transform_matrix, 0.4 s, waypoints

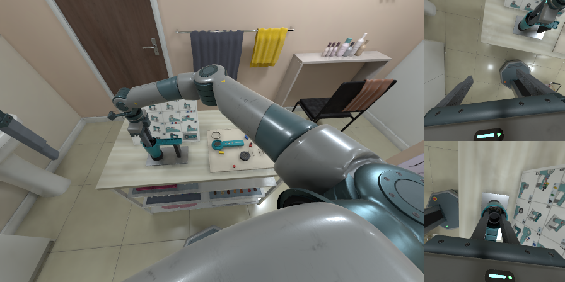R 668 86 990, 0 0 -100, 94 -34 0, 33. L 463 330 1275, 0 0 -100, 0 -100 0, 128. Base. Head -24 52. Camera 125 -28 1576, 56 -25 -79, -40 -91 0
right matrix: 0.339 0.941 0.000 0.668 0.941 -0.339 0.001 0.086 0.001 -0.001 -1.000 0.990; gripper: 0.033
left matrix: 1.000 0.001 -0.001 0.463 0.001 -1.000 -0.002 0.330 -0.001 0.002 -1.000 1.275; gripper: 0.128
base: 0.000 0.000 0.000
head: -0.416 0.905

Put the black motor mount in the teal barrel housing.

right matrix: 0.339 0.941 0.000 0.668 0.941 -0.339 0.002 0.086 0.002 0.000 -1.000 0.978; gripper: 0.000
left matrix: 1.000 0.001 -0.001 0.463 0.001 -1.000 -0.001 0.330 -0.001 0.001 -1.000 1.275
